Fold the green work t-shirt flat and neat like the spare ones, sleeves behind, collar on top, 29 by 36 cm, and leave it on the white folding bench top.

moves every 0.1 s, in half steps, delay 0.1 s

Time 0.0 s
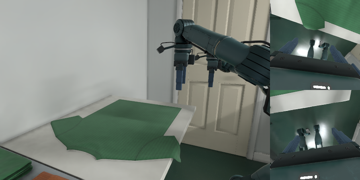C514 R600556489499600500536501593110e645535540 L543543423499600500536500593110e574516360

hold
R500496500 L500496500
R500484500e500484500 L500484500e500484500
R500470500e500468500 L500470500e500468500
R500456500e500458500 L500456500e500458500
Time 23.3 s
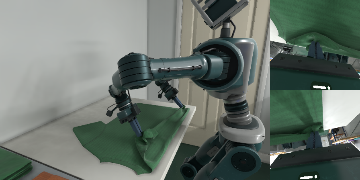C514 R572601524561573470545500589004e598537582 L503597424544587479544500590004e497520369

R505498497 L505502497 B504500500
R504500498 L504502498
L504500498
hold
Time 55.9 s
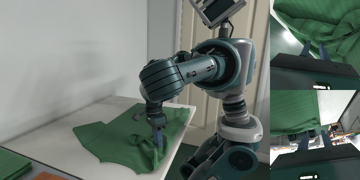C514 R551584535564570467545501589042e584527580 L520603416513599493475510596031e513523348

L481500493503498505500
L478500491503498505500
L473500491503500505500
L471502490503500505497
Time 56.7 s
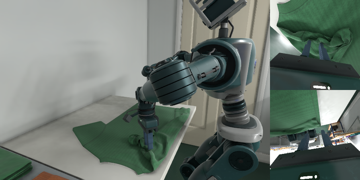C514 R551584535564570467545501589042e584527580 L509603412506600497474504597028e519523344

L459500484502500508500
L460502486502500508503
L459502484503500505503
L458502482502500504500
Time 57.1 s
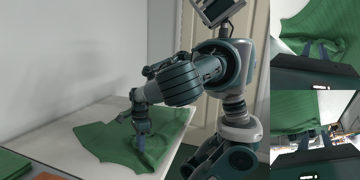C514 R551584535564570467545501589042e584527580 L500604409501600499474501597031e522523342

L457500485502500504497
L456498486
L453494485
L464492489
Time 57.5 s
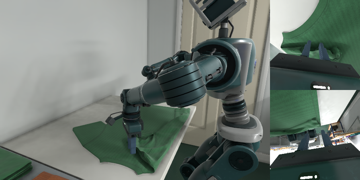C514 R551584535564570467545501589042e584527580 L491603405500600500474500597028e522523342

L480488494
L493482499499500498500
L498476501498500496500
L501474502498500496503
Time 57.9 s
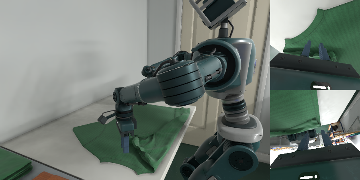C514 R551584535564570467545501589042e584527580 L487600404500600500474500597028e521523342

L502474504498500496500
L503476505498500496500
L503480507498500496500
L502488504
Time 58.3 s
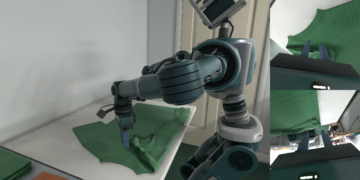C514 R551584535564570467545501589042e584527580 L487595405503600499474502597031e521522342

L501496502499500498500
hold
hold
L507498506500498500497
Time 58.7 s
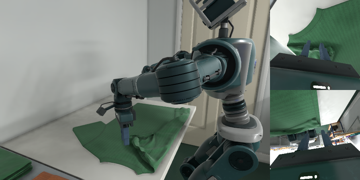C514 R551584535564570467545501589042e584527580 L487594406504600498474503597031e520522342

L512496512499496498494
L518496518497494499500
L522496523497494499495
L526496527499492498500
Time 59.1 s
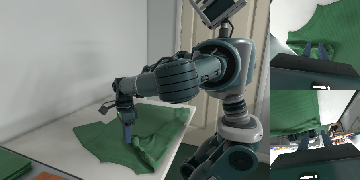C514 R551584535564570467545501589042e584527580 L490593408505600497471504596021e519521344

L528496531499492498496e479490517
L532498536499492498500e478490519
L535500536499494498494e476492520
L538500537e475496523
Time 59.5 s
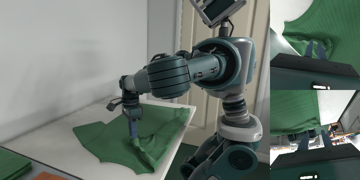C514 R551584535564570467545501589042e584526580 L497593415506600497466505594012e514520348

L537500540500498500500e472494524
L539510541501498502497e468494531
L539518541501500502490
L534524535504500503500
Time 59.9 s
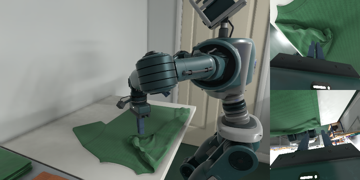C514 R551584535564570467545501589042e584526580 L505594424506600497464505593000e507519354

L523526525504500503500
L512528516503500505500
L504528509503500505500
L502526504503500505500
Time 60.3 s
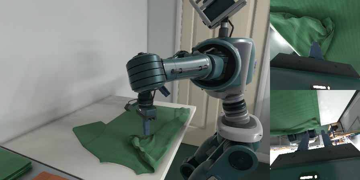C514 R551584535564570467545501589042e584526580 L510600428503600498464502593000e503521358

L500522504503500505500
L499512507503500505500
L494504512
L493500514
